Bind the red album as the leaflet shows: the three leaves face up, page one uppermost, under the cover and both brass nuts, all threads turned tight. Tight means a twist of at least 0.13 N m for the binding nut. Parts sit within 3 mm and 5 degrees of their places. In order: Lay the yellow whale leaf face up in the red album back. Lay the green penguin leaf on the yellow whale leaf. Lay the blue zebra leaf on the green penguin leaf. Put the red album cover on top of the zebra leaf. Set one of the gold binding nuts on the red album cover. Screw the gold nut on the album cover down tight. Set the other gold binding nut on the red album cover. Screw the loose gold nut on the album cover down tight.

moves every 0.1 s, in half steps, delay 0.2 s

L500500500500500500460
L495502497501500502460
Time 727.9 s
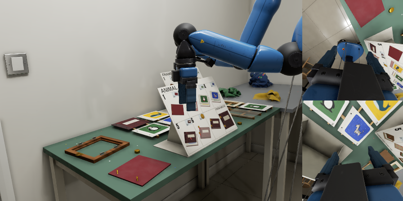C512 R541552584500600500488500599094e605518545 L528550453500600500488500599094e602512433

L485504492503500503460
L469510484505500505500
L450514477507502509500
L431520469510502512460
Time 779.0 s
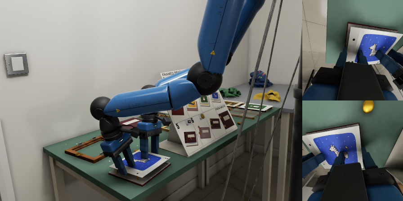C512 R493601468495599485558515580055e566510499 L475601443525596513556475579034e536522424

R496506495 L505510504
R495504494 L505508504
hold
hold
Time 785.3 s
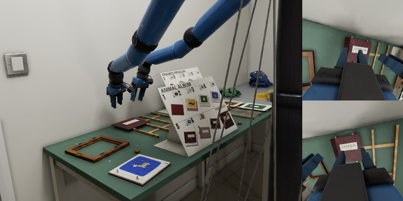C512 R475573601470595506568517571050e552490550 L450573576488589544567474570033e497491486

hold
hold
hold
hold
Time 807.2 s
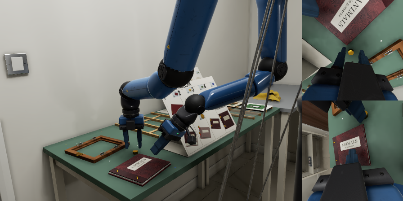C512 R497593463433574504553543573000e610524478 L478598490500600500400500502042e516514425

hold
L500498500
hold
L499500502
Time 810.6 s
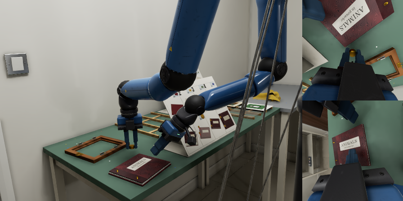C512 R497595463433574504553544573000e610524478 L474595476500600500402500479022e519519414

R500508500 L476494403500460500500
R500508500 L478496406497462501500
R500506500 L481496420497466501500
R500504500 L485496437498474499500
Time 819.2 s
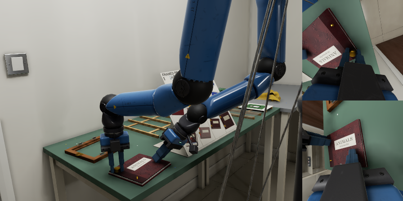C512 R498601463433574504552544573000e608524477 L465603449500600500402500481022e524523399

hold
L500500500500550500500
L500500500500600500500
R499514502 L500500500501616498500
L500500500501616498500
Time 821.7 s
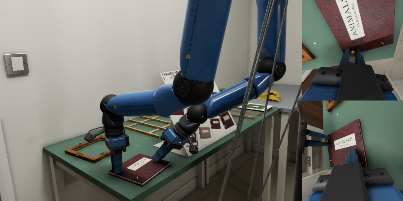C512 R498601463433574504552544573000e608524478 L465603448499600500507500400022e524523399

L500500500501568498500
hold
hold
L497500501500500500500
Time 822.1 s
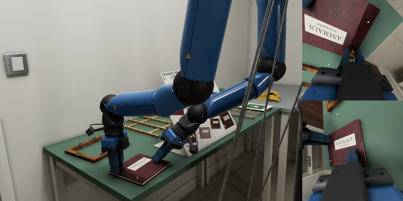C512 R498601463433574504552544573000e608524478 L466603448500600500456500410032e524523399

hold
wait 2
L497502501
L496502502
hold
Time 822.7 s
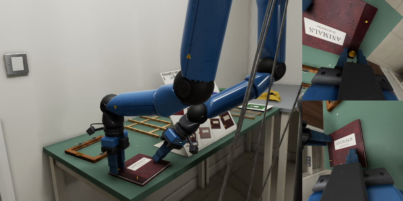C512 R498601463432574504552544573000e608524478 L466602448500600500456500410032e524523399

L497502501
hold
L497502501
L497502501500492500500
L497500501500450500500
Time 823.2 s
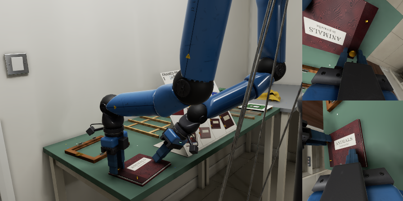C512 R498601463432574504552544573000e608524478 L465603449500600500456500410032e524523399

L497500501498406499500
L497502501498388499500
L497502501500386500500
L498502499500384500500
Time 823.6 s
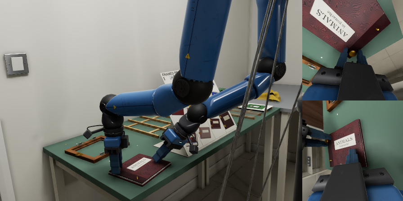C512 R498601463432574504552544573000e608524478 L465603449500600500514500401032e524522400

L500502500500384500500
L500502500500384500500
L497500501500384500500
L497500501500382500500
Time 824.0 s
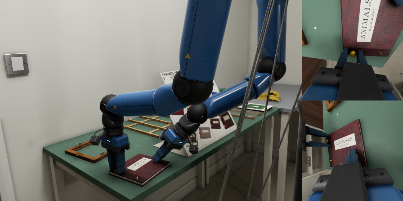C512 R498601463432574504552544573000e608524478 L465603449500600500586500448032e524523399

L497502501500384500500
L497502501500384500500
L497500501500384500500
L497500501500384500500
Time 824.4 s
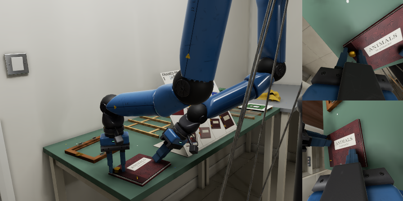C512 R498601463433574504552544573000e608524478 L465603449500600500589500545032e524523399

L497502501500384500500
L497502501500384500500
L497502501500384500500
L498502499500384500500
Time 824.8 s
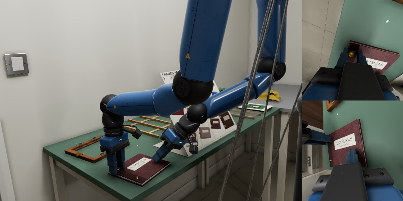C512 R498601463433574504552544573000e608524478 L465603449500600499532501595032e524523399

L498502499500384500500
L497502501500384500500
L497500501502384501500
L497500501502384501500
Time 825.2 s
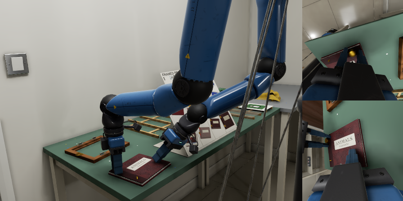C512 R498601463433574504552544573000e608524478 L465603449500600499446501584032e524523400

L497502501500384500500
L497502501500384500500
L500502500500392500468
L500502500500432500500
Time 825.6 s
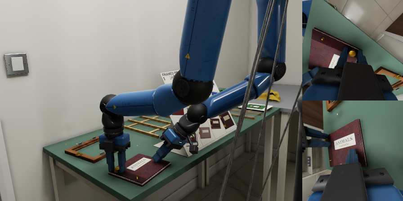C512 R498601463433574504552544573000e608524478 L465603449500600499400500501032e524523400

L497500501
hold
hold
L499502502501500498500
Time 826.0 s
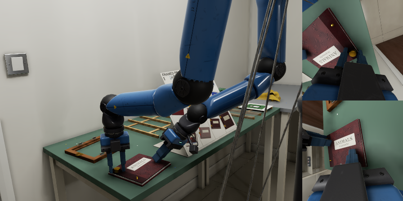C512 R498601463433574504552544573000e608524478 L465603448500600499402500481022e524523399

hold
hold
L499502502500550500500
L499502502500600500500
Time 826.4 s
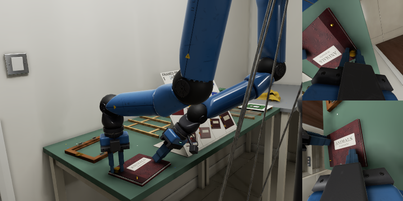C512 R498601463433574504552544573000e608524478 L465603448500600500401500487022e524523399

L497502501500614500500
L497502501500616500500
L497502501500616500500
L497502501498616499500
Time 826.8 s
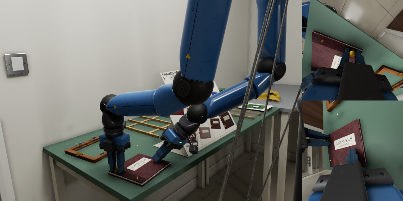C512 R498601463432574504552544573000e608524477 L465603448499600500419500559022e524523399

L497502501498616499500
L497502501499616497500
L497502501501616498500
L498502503500616500500
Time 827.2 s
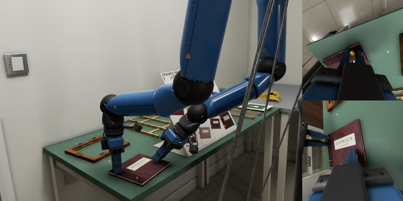C512 R498601463432574504552544573000e608524478 L465603448500600500495500600022e524523399

L498502503500616500500
L498502503500616500500
L499502502500616500500
L499502502500616500500
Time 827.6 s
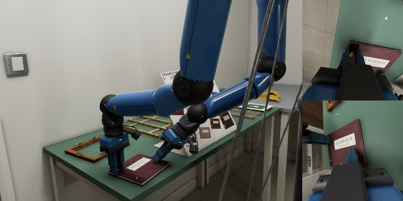C512 R498601463433574504552544573000e608524478 L465603448500600500575500567022e524523399

L499502502500616500500
L499502502498618499500
L499502502498616499500
L499502502501616498500
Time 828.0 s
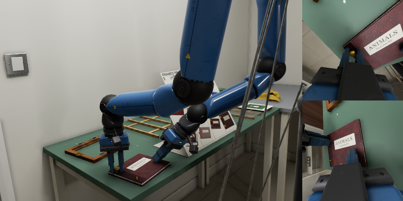C512 R498601463433574504552544573000e608524478 L465603448500600499596500472022e524523399

L499502502501616498500
L499502502500616500500
L501500503500616500500
L501500503498616499500
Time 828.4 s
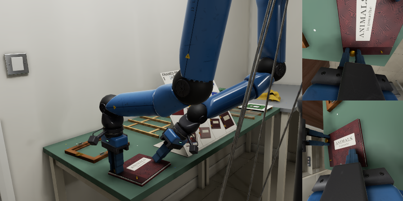C512 R498601463433574504552544573000e608524478 L465603448499600500539500408022e524523399

L501502503498616499500
L500500500501608498510
L500500500501568498500
hold
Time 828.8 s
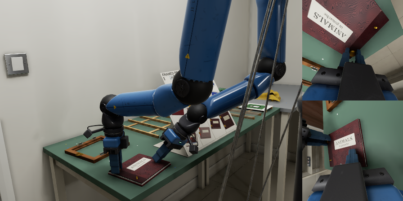C512 R498601463433574504552544573000e608524478 L465603449500600500466500406022e524523399

L499500502500504500500
hold
L497502501
hold
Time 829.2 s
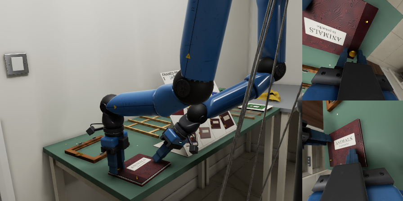C512 R498601463432574504552544573000e608524477 L465603449500600500456500410032e524523399

hold
L497502501498450499500
L497502501500400500500
L498502499500386500500
L498502499500384500500
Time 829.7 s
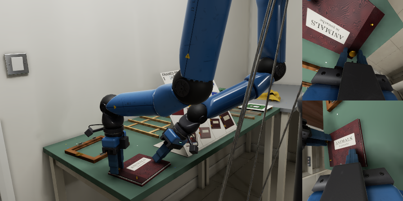C512 R498601463433574504552544573000e608524478 L465603449500600500492500400032e524523399

L497500501500384500500
L497500501500384500500
L497502501500384500500
L497502501500384500500
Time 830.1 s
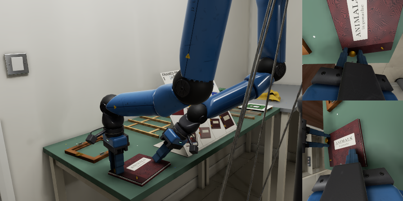C512 R498601463433574504552544573000e608524478 L465603449500600500572500431032e524523399

L499502502500384500500
L499502502500384500500
L498500499500384500500
L498500499501384498500
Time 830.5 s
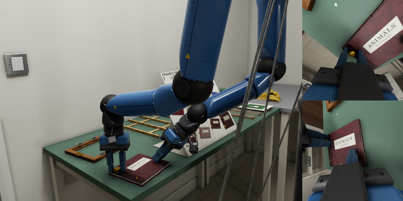C512 R498601463433574504552544573000e608524478 L465603449500600499599500513032e524523400

L497502501501384498500
L497502501500384500500
L497502501500384500500
L497502501500384500500
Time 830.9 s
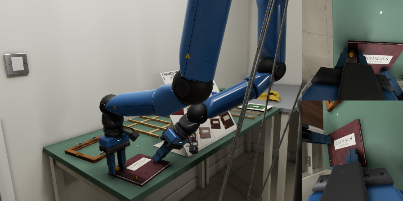C512 R498601463433574504552544573000e608524478 L465603449500600500552500585032e524523399

L497500501500384500500
L497500501500384500500
L498502499500384500500
L497502501500384500500
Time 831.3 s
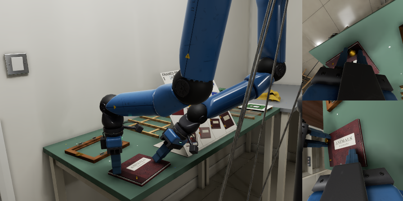C512 R498601463433574504552544573000e608524478 L465603449500600500466500594032e524523399

L497502501500382500500
L497502501500384500500
L500502500500384500500
L499500502500392500468
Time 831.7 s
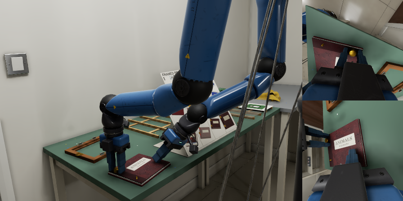C512 R498601463433574504552544573000e608524478 L465603449500600500402500522032e524523400

L497500501500434500500
L497502501500478500500
hold
hold
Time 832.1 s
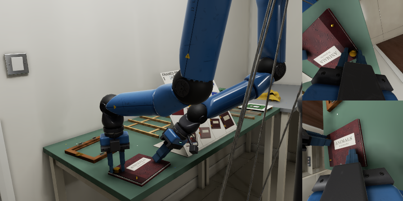C512 R498601463433574504552544573000e608524478 L465603449500600500402500481022e524523400

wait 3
L500502500501550498500
L500502500501600498500
L500502500498616499500
L500502500498616499500
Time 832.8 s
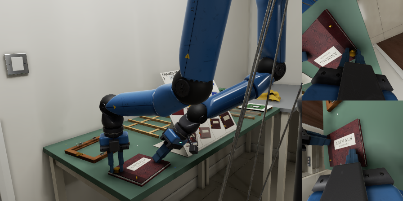C512 R498601463433574504552544573000e608524478 L465603449500600500402500518022e524523399

L500502500501616498500
L500502500501616498500
L500502500498616499500
L499502502498616499500
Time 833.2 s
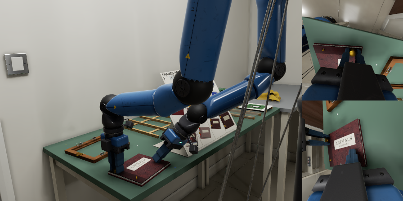C512 R498601463433574504552544573000e608524478 L465603448500600500453500588022e524523399

L499502502498616499500
L499502502500616500500
L499502502501618498500
L499502502499616497500
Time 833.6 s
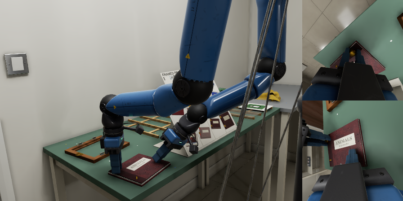C512 R498601463433574504552544573000e608524478 L465603448500600500528500596022e524523399

L499502502498616499500
L499502502500616500500
L501502503500616500500
L501502503500616500500
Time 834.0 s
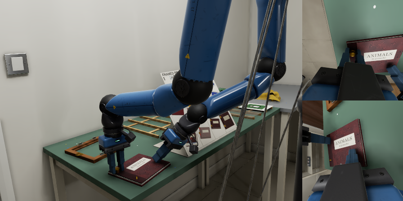C512 R498601463433574504552544573000e608524478 L465603448500600500596500528022e524523399

L501502503501616498500
L501502503499616497500
L501502503499616497500
L501502503501618498500
